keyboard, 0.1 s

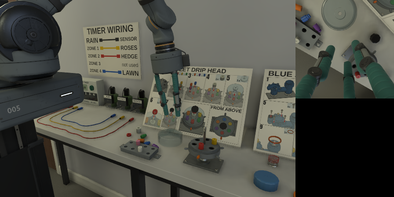R 80 238 648, 13 99 -2, 63 -7 77, 38. Base. Camera 388, -1 28 96, 100 4 0

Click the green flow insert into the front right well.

> a15 w10 i1 e8 j1
